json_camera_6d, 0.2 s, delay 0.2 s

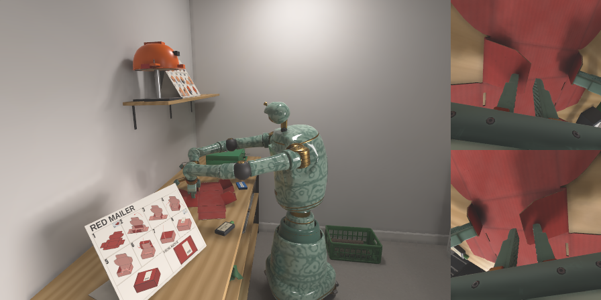R -195 226 1724, 5 96 -28, -4 29 96, 23. L -186 257 1583, -1 73 69, -5 -69 72, 24. Base. Camera 668, -3 -97 -23
{"right": {"position": [-0.195, 0.226, 1.724], "rotation": [-0.998, 0.038, -0.058, -0.044, 0.286, 0.957], "gripper": 0.023}, "left": {"position": [-0.186, 0.257, 1.583], "rotation": [-0.999, 0.028, -0.045, -0.052, -0.688, 0.724], "gripper": 0.024}, "base": [0.000, 0.000, 0.000]}

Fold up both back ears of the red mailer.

{"right": {"position": [-0.194, 0.256, 1.722], "rotation": [-0.998, 0.037, -0.059, -0.052, 0.164, 0.985], "gripper": 0.020}, "left": {"position": [-0.186, 0.283, 1.598], "rotation": [-0.998, 0.030, -0.051, -0.059, -0.587, 0.807], "gripper": 0.020}, "base": [0.000, 0.000, 0.000]}
